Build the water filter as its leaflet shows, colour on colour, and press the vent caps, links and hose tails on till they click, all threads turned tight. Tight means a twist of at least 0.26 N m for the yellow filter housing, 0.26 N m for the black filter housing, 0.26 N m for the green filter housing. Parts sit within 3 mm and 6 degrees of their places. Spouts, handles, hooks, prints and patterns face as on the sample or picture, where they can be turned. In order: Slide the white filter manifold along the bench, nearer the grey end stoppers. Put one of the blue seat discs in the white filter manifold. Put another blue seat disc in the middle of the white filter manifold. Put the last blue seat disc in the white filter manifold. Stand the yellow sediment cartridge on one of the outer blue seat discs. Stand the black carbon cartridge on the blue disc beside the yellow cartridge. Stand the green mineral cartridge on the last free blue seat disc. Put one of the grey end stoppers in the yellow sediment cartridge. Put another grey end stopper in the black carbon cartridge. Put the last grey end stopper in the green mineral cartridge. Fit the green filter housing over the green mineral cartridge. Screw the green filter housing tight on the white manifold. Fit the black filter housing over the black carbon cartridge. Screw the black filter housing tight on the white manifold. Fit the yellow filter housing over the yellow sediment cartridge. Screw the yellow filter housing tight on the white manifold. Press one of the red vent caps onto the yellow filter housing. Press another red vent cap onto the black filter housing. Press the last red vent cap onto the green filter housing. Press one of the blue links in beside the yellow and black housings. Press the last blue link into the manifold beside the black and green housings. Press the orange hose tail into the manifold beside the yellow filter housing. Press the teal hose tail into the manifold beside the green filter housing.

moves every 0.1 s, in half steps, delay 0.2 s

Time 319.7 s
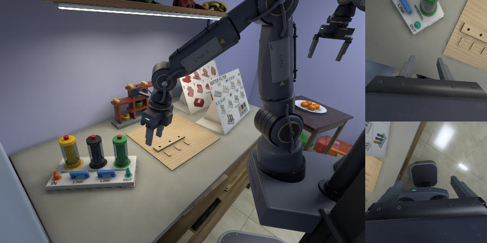C529 R655531464500600500599500488110e685489393 L480596383487599507547500588050e548489381

hold
hold
hold
hold
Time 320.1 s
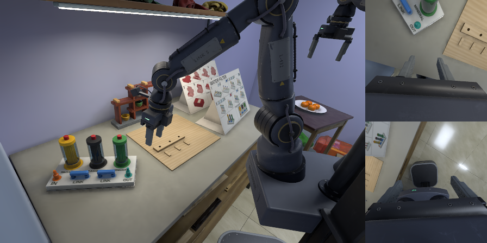C529 R655531464500600500599500488110e685489393 L480596383487599507547500588050e548489381

done
